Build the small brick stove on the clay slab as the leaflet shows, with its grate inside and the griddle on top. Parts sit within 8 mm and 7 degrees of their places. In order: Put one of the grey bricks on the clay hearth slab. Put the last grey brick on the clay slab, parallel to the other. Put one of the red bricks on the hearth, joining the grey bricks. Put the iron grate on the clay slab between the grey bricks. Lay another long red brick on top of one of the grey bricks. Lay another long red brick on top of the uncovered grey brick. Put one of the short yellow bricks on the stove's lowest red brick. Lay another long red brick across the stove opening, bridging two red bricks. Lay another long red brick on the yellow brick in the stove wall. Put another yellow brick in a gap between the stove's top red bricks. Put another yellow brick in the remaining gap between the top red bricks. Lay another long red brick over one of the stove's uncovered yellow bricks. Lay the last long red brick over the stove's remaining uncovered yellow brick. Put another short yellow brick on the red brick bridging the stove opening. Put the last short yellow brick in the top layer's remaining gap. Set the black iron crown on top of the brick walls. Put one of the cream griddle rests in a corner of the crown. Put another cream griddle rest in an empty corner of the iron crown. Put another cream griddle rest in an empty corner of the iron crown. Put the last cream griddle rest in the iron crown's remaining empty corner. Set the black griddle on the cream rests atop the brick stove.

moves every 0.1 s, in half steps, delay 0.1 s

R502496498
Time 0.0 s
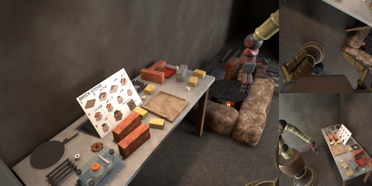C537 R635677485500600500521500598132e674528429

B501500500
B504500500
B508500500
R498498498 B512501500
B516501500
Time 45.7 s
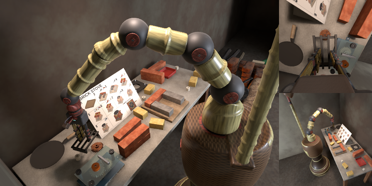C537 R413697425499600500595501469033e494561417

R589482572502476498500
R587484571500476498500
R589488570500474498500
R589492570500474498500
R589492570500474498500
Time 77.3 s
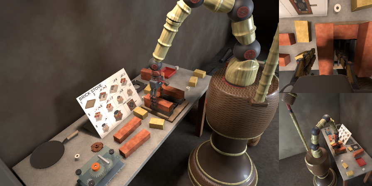C537 R514712509502600498562500579078e564552504

R502468504
R499442510500504500500
R495422528500516500500
R495422546500528500500
R492434557500536500500
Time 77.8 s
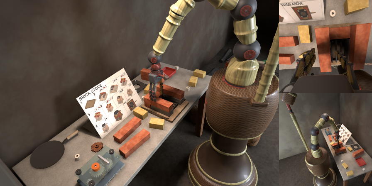C537 R513700513502600498567500574078e569545504

R490454561500538500500
R487468563502540500500
R487476563502540500500
R489484563502538500500
R489488563502538500500
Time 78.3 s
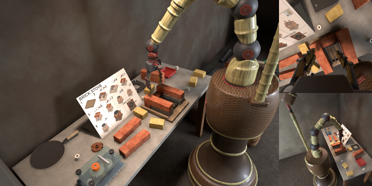C537 R510690531501600498590500543078e574541513

R492494561502538500500
R490496561502538500500
R490502561502538500500
R489506563502538500500
R490510561502538500500
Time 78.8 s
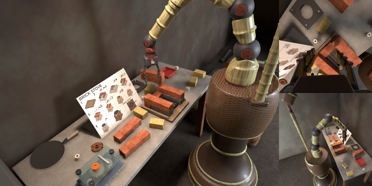C537 R506691547501600499600500509078e572544521

R488514561502538500500
R490520561502538500500
R492528561502538500500
R490536561502538502500
R490546557502538502500
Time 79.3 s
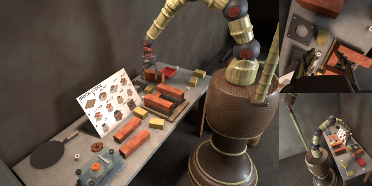C537 R503697562500600499597499477078e568550528

R493556550502532500500
R494560538502524500500
R498558522502514500500
R499548510502508502500
R502528502
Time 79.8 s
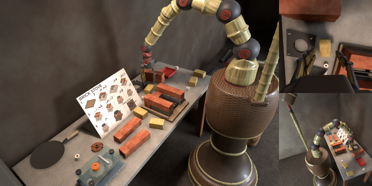C537 R501712573501600499590499456078e562563538

hold
hold
hold
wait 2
R500496496
hold
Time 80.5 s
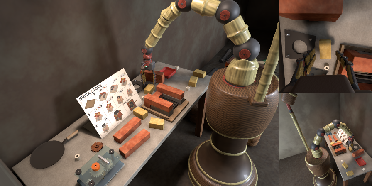C537 R501715573500600500589500455078e561565538

R500496496
hold
hold
hold
R504506500500502500500
R506518501502504500500
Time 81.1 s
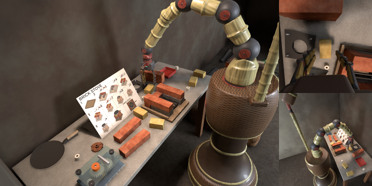C537 R501715573500600500589500455078e560565538

R504536500
R502548500
R502546500500500500500
R502534498
R500516498
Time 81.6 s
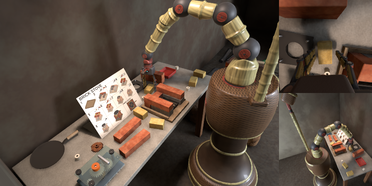C537 R501726573500600500589500453078e557573541

hold
hold
hold
R502496498500500500462
hold
hold
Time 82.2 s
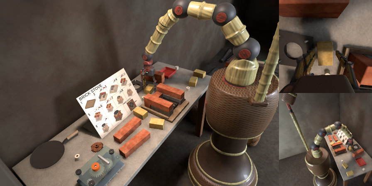C537 R501727573500600500589500453078e557574541

hold
hold
hold
hold
hold
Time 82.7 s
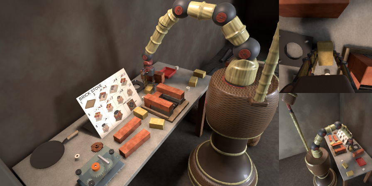C537 R501727573500600500588500453055e557574541

hold
hold
R502492498
R502472496
R502446496
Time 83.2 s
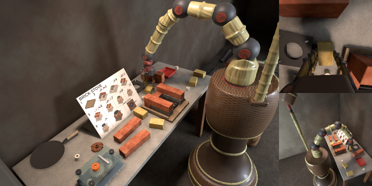C537 R501727573500600500589500453054e557574541

R501414490500502500500
R506394481
R507384467500504500500
R513390451500506500500
R517402433500510500500
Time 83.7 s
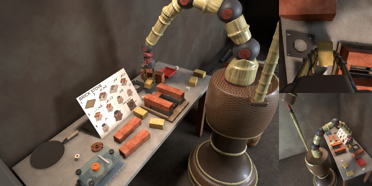C537 R503707569500600500588500452054e564558535

R521418418500512498500
R524440406500512498500
R526464402498512500500
R525492410498512500500
R522516426498510500500
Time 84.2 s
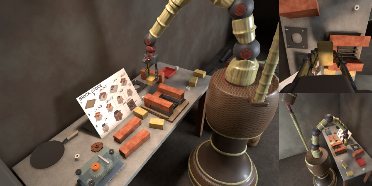C537 R509689546500600501582501442054e575542518

R515534451498508500500
R507538473
R503526490
R504506496500500500500
hold
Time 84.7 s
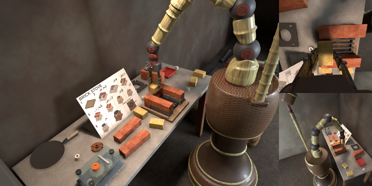C537 R511697536500600500579500439054e572545516

hold
hold
hold
R500496502
R500496504
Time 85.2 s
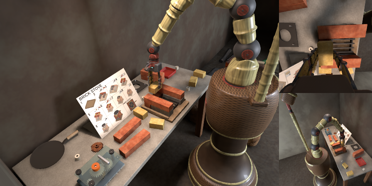C537 R511697536500600500579500439054e572544516

hold
hold
hold
R504500498498500502500
R504508498
R506526501498500502500
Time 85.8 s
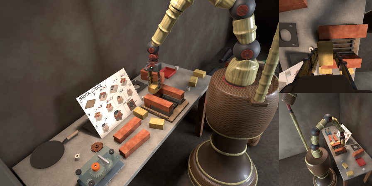C537 R511698537500600500579500439054e572545516

R504540500
R504544500
R502536500
R502526500
R502516500
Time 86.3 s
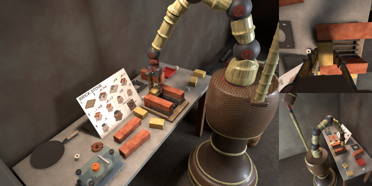C537 R512709537499600499579500439054e566552519

hold
R502498500
hold
hold
R502500500498500500524
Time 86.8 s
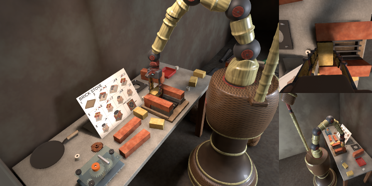C537 R512711537499600499579500439054e565553519

hold
hold
hold
hold
hold
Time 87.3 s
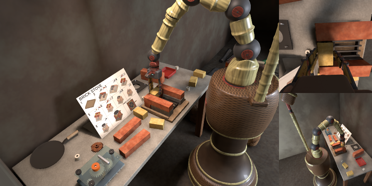C537 R511711537500600499579499439065e565553519

hold
hold
R502480498
R500454496
R493438475
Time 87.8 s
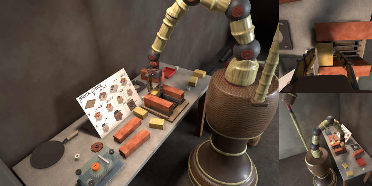C537 R512710536500600498579499439078e566552519

R480444442500502500500
R467464410500504500500
R460480397
R459492393500502500500
R461498395500502500500
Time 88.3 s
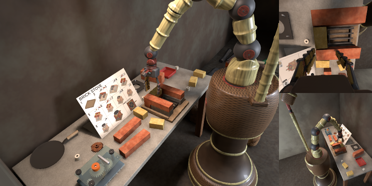C537 R504699517499600499578500437078e567546505

R463502396500504500500
R463504396
R463506396498502500500
R461508395498502500500
R460510397498504502500
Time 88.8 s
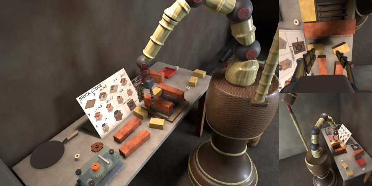C537 R495700492500600500576500435078e562550493

R462514398
R462516398498502502500
R462516398500504500500
R462518400
R464522404498502502500
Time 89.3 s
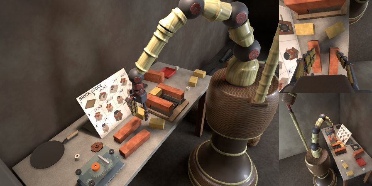C537 R483705462501600501574500433078e553560475

R469524414498502502500
R472522425
R478524439
R483528454498502502500
R491524473
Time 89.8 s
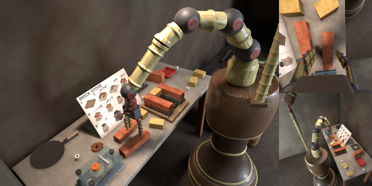C537 R476712442501600501573500432078e548569466

R497510490
hold
hold
hold
hold
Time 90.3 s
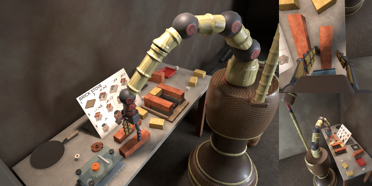C537 R474715438500600500573500431078e547573464

R506510499500502500500
R508526499500504500500
R508542499500504500500
R504548500
R502546502
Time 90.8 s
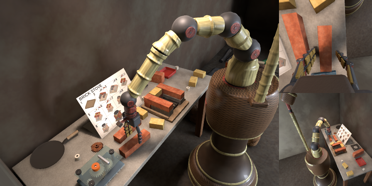C537 R475720438500600500571500430078e546577463

R502534502
R502514502
hold
hold
R502496500
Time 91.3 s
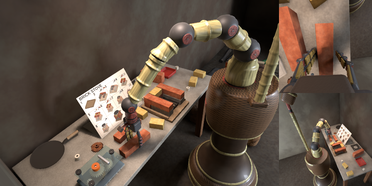C537 R475729438500600500571500430078e543582462

R502498500500500500462
hold
hold
hold
hold
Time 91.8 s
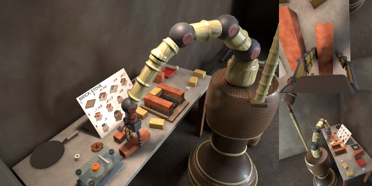C537 R475729438500600500571500430074e543582462

hold
hold
hold
hold
hold
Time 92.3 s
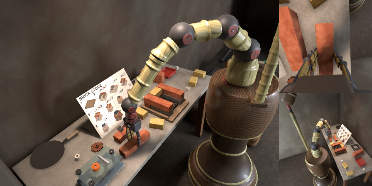C537 R475729438500600500571500430054e543582462

R502492500
R504474502
R507450507
R514422518
R529402531500498502500
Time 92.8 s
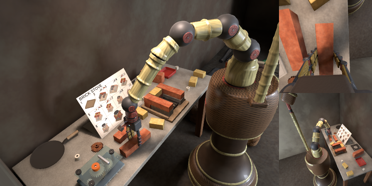C537 R476726438501600500571500430054e545579463

R543406549
R554418560500498500500
R561434569500498498500
R561440571500496498500
R565446573500496498500
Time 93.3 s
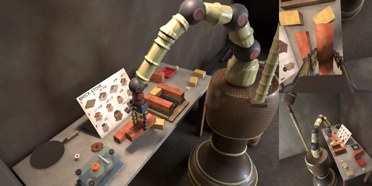C537 R487706451499600500572501431054e556558471

R567452573500496498500
R571456576
R570460578502498498500
R570464580502496500500
R572468580
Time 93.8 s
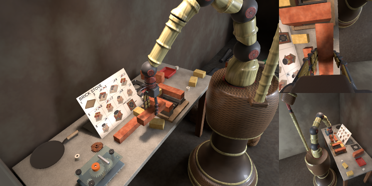C537 R504696470500600500574500433054e570544482

R572470580500496498500
R574474580500496498500
R572478580
R572482580502496498500
R570486578502496498500
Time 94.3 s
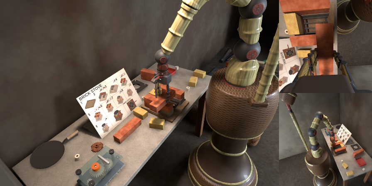C537 R523690491499600499577500436054e584535493

R565494573
R558500564500498500500
R549506555
R538516542502498498500
R527522529502498498500
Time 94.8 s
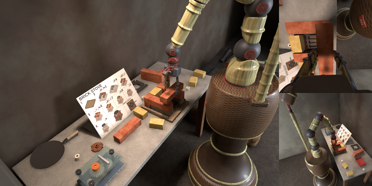C537 R539691509499600499578500438054e592532501

R514514516
R503500506
hold
hold
hold
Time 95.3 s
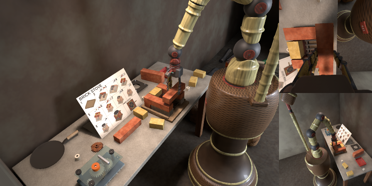C537 R542695512500600500579500438054e590533503

hold
hold
R504492502
hold
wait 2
R500496502
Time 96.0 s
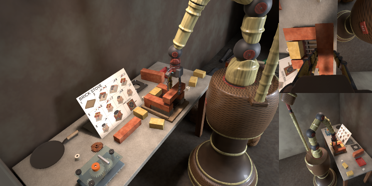C537 R542695513500600500579500438054e590533503

R498504502
R498512502
R502516502
R502514502
R502508500
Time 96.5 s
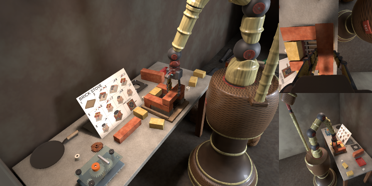C537 R542700513500600500579500439054e587536504

R502500500
hold
hold
R502498502500500500524
hold
hold
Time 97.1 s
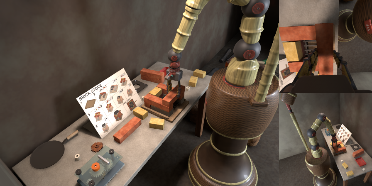C537 R542701513500600501579500439054e585537504

hold
hold
R504498500
hold
hold
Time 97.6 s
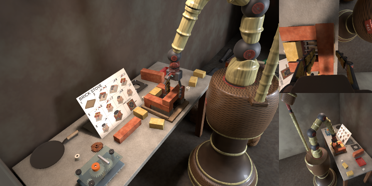C537 R541701513500600501579500438078e585537504

R502482500
R502458500
R487438493
R462432478
R437446463
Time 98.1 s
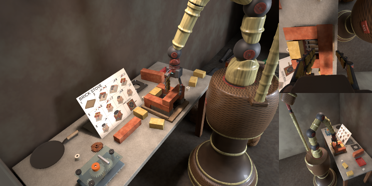C537 R540693511500600501579500439078e591532501

R417470451
R409492446
R409502446498502500500
R411508447
R413512447
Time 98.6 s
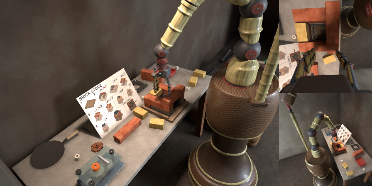C537 R519688500501600501579500438078e582535496

R413518447
R411520449
R413526449
R413528449
R415532451
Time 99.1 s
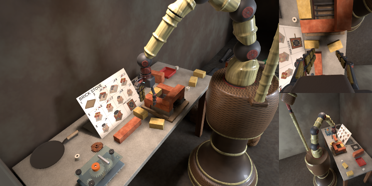C537 R494694484501600501578499438078e562549488

R417536451
R418538453500502504500
R426540456
R434540461
R445542468
